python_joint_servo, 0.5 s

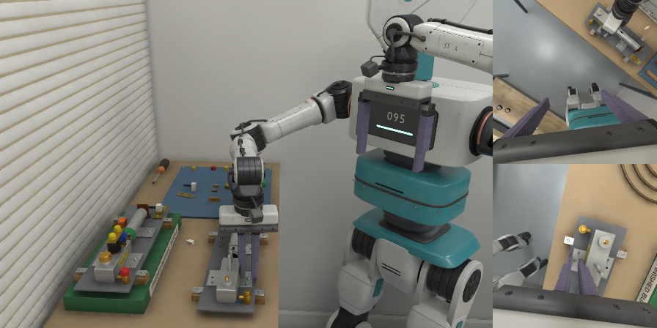R joints 71 21 -71 79 70 -98 1, 526 -109 38, 0 -1 -100, 79 -62 0, 15. L joints 127 29 -83 113 130 -99 89, 290 78 324, 0 0 -100, 0 -100 0, 128. Torso joints 396. Base. Camera 1098 562 664, -60 -71 -37, -76 65 0
right.servo_j([1.245, 0.371, -1.246, 1.372, 1.229, -1.705, 0.023])
right.gripper.move(0.015)
left.servo_j([2.221, 0.500, -1.448, 1.968, 2.274, -1.721, 1.561])
left.gripper.move(0.128)
torso.move(0.396)
base.move(0.000, 0.000, 0.000)

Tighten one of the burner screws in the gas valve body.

right.servo_j([1.235, 0.371, -1.249, 1.368, 1.221, -1.694, 0.022])
left.servo_j([2.221, 0.500, -1.448, 1.970, 2.273, -1.720, 1.561])
